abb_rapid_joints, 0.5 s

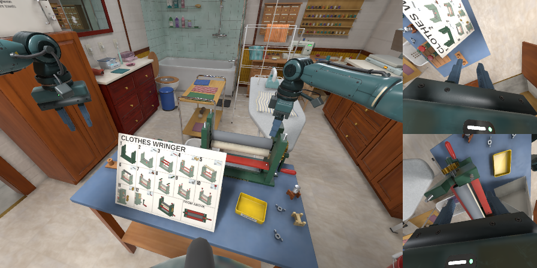R joints 97 37 -98 63 98 -89 -36, 587 -278 283, 0 3 -100, -88 47 1, 72. L joints 116 53 -111 80 -76 93 -124, 515 367 351, 0 2 -100, -53 85 2, 34. Torso joints 499. Base. Camera 116 -1 625, 79 -1 -62, -1 -100 0
T_ROB_R: MoveAbsJ [97.2,36.7,-97.6,63.4,98.0,-88.8,-35.7], vmax, fine, tool0;
T_ROB_R: g_MoveTo 72.0;
T_ROB_L: MoveAbsJ [115.5,53.3,-110.9,79.8,-76.4,93.2,-124.0], vmax, fine, tool0;
T_ROB_L: g_MoveTo 33.9;
Set_torso [498.8];
Set_base [0.0,0.0,0.0];

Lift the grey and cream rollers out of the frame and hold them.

T_ROB_R: MoveAbsJ [92.7,18.2,-96.3,38.9,96.4,-88.8,-53.7], vmax, fine, tool0;
T_ROB_L: MoveAbsJ [115.6,53.3,-110.9,79.9,-76.3,93.2,-123.9], vmax, fine, tool0;
Set_base [0.1,0.0,0.0];
